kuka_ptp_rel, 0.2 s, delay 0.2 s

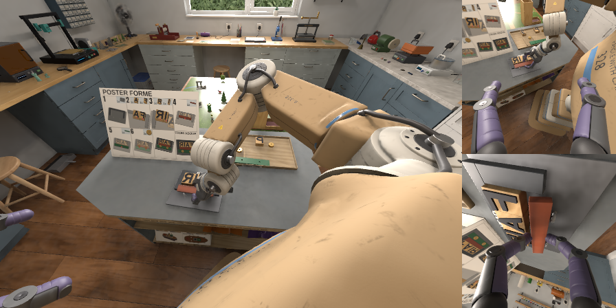R joints 93 20 -117 128 -69 -49 63, 381 -151 40, 54 13 -83, -60 75 -28, 20, tips 0 -19 146, 0 18 147. L joints 96 51 -44 144 -65 23 -134, 262 88 346, 13 -77 -63, -95 -28 16, 126, tips 0 75 146, 0 -74 147. Torso joints 516. Base. Head -42 47. Camera 79 -52 546, 51 -46 -73, -67 -74 0

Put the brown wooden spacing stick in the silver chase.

R: PTP_REL {A1 -0.07, A2 -0.14, A3 -0.04, A4 -0.17, A5 -0.21, A6 0.47, A7 0.02}
R: GRIP(5.3)
